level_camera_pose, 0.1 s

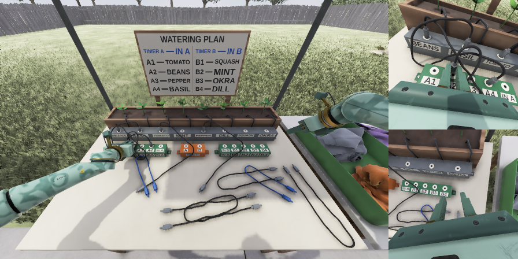R 425 376 401, -16 86 48, 94 -1 34, 34. L -333 502 438, -4 50 86, 100 1 4, 13. Base. Head 0 43. Camera 574, 0 68 73, 100 0 0
R606594350484586548594499534034 L417625360496550586600501504013 B500500500 E500500

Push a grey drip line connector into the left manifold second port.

R606594351 L417626360495551586600501504000
